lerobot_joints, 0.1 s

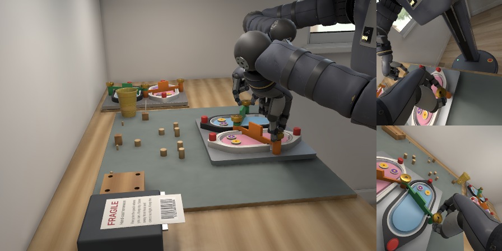R joints 75 46 -90 138 38 -94 95, 419 -128 73, 0 1 -100, 100 -7 0, 11, tips 14 28 124, 15 65 125, 6 45 63, -10 42 56, -22 42 51. L joints 53 40 -51 102 102 -99 -74, 418 144 73, 0 -1 -100, 66 75 0, 12, tips 16 -28 124, 15 -65 125, 6 -45 63, -10 -43 56, -22 -41 51. Torso joints 636. Base. Camera 682 869 360, -8 -94 -33, -99 10 -3
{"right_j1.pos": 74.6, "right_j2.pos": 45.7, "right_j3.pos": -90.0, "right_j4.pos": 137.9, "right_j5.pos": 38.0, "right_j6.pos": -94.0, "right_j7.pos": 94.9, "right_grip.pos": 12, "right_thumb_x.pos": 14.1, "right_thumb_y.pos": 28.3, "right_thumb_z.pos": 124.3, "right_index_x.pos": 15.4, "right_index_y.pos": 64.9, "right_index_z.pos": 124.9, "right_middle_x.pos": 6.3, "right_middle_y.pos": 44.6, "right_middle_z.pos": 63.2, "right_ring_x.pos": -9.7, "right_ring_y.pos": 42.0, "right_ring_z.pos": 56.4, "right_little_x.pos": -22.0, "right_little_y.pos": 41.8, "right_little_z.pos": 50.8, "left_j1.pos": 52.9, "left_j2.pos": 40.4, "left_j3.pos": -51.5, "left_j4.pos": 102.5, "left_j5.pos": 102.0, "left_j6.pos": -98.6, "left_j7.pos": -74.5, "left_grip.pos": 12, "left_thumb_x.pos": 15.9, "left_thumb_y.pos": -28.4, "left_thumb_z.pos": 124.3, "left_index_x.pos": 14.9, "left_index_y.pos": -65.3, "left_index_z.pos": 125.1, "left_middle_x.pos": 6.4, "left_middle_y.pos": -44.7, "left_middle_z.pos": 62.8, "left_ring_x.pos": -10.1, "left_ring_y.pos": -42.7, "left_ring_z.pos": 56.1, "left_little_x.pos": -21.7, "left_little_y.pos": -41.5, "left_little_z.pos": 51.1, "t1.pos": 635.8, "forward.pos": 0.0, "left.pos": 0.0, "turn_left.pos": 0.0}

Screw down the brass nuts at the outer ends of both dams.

{"right_j1.pos": 74.3, "right_j2.pos": 43.7, "right_j3.pos": -89.7, "right_j4.pos": 137.5, "right_j5.pos": 38.0, "right_j6.pos": -98.0, "right_j7.pos": 98.5, "right_grip.pos": 0, "right_thumb_x.pos": 17.9, "right_thumb_y.pos": 42.5, "right_thumb_z.pos": 120.4, "right_index_x.pos": 17.4, "right_index_y.pos": 53.2, "right_index_z.pos": 122.2, "right_middle_x.pos": 6.3, "right_middle_y.pos": 44.7, "right_middle_z.pos": 63.2, "right_ring_x.pos": -10.7, "right_ring_y.pos": 43.0, "right_ring_z.pos": 55.5, "right_little_x.pos": -21.7, "right_little_y.pos": 41.9, "right_little_z.pos": 50.6, "left_j1.pos": 53.7, "left_j2.pos": 39.3, "left_j3.pos": -52.3, "left_j4.pos": 101.4, "left_j5.pos": 102.4, "left_j6.pos": -101.0, "left_j7.pos": -76.9, "left_grip.pos": 0, "left_thumb_x.pos": 16.1, "left_thumb_y.pos": -42.6, "left_thumb_z.pos": 120.5, "left_index_x.pos": 17.0, "left_index_y.pos": -54.9, "left_index_z.pos": 122.6, "left_middle_x.pos": 6.4, "left_middle_y.pos": -44.7, "left_middle_z.pos": 62.3, "left_ring_x.pos": -10.3, "left_ring_y.pos": -42.8, "left_ring_z.pos": 56.0, "left_little_x.pos": -21.0, "left_little_y.pos": -40.6, "left_little_z.pos": 51.8, "t1.pos": 635.9, "forward.pos": 0.0, "left.pos": 0.0, "turn_left.pos": 0.0}
